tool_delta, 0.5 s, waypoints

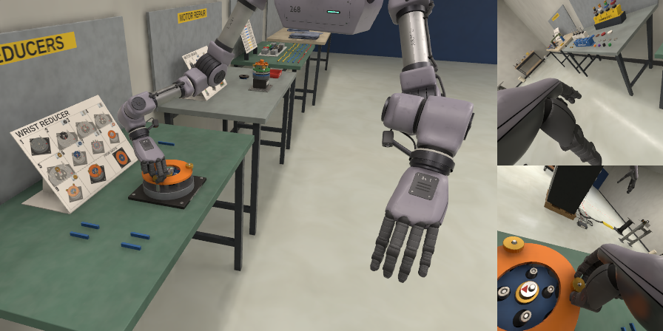R -292 598 1058, 0 100 0, 69 0 -73, 23, tips 15 27 124, 22 66 125, 5 64 126, -11 40 66, -27 38 60. L 251 392 473, 0 100 0, 57 0 82, 96, tips 15 12 123, 26 -105 124, 5 -106 125, -16 -106 122, -40 -102 103. Base. Camera 692, 1 46 89, 100 -3 0

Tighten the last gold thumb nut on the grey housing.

R501500501501500588483t501508498i500496499m500495498r500500497l500500498 L500500500 B500500500
